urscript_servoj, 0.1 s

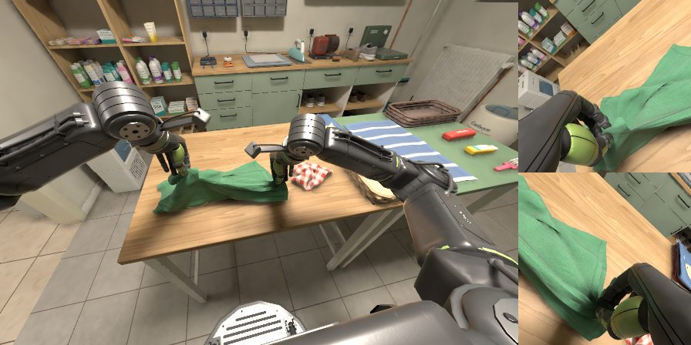R joints 69 42 -58 124 57 -103 67, 435 -145 79, -14 0 -99, 99 1 -14, 0, tips 15 45 121, 19 59 125, 4 57 125, -12 52 122, -28 54 110. L joints 90 37 -70 115 68 -100 72, 459 110 145, -13 0 -99, -99 -1 13, 0, tips 16 -47 120, 21 -61 125, 4 -56 123, -13 -54 122, -28 -56 109. Torso joints 299. Base. Head -12 45. Camera 102 -17 470, 69 -15 -71, -21 -98 0
servoj([1.1988, 0.7381, -1.0183, 2.1629, 0.9911, -1.7956, 1.1658]) # right
rq_move(255) # right
set_thumb([0.015, 0.045, 0.121]) # right
set_index([0.019, 0.059, 0.125]) # right
set_middle([0.004, 0.057, 0.125]) # right
set_ring([-0.012, 0.052, 0.122]) # right
set_little([-0.028, 0.054, 0.110]) # right
servoj([1.5633, 0.6380, -1.2295, 1.9985, 1.1895, -1.7532, 1.2593]) # left
rq_move(255) # left
set_thumb([0.016, -0.047, 0.120]) # left
set_index([0.021, -0.061, 0.125]) # left
set_middle([0.004, -0.056, 0.123]) # left
set_ring([-0.013, -0.054, 0.122]) # left
set_little([-0.028, -0.056, 0.109]) # left
set_torso([0.299])
set_base([0.000, 0.000, 0.0000])
set_head([-0.2085, 0.7854])

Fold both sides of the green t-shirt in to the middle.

servoj([1.2038, 0.7371, -1.0160, 2.1630, 0.9928, -1.7992, 1.1653]) # right
set_thumb([0.019, 0.070, 0.108]) # right
set_index([0.020, 0.039, 0.117]) # right
set_middle([0.004, 0.049, 0.121]) # right
set_ring([-0.012, 0.053, 0.122]) # right
set_little([-0.027, 0.054, 0.110]) # right
servoj([1.5665, 0.6374, -1.2273, 1.9976, 1.1897, -1.7541, 1.2584]) # left
set_thumb([0.019, -0.069, 0.108]) # left
set_index([0.020, -0.041, 0.117]) # left
set_middle([0.005, -0.052, 0.121]) # left
set_ring([-0.013, -0.055, 0.122]) # left
set_little([-0.028, -0.057, 0.109]) # left
set_base([0.000, 0.000, 0.0003])
